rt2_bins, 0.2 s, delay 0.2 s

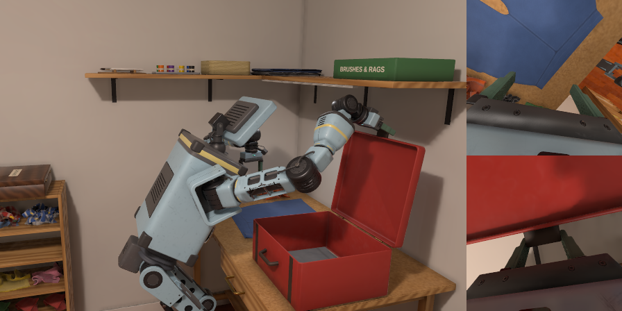R 690 -353 553, 89 3 -45, -4 100 0, 60. L 371 267 242, 0 0 -100, -94 -34 0, 110. Base. Camera -280 -1638 767, 27 94 -21, 96 -28 2

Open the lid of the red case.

0 133 128 127 128 128 128 123 128 128 128 128 128 128 0 128 128 128
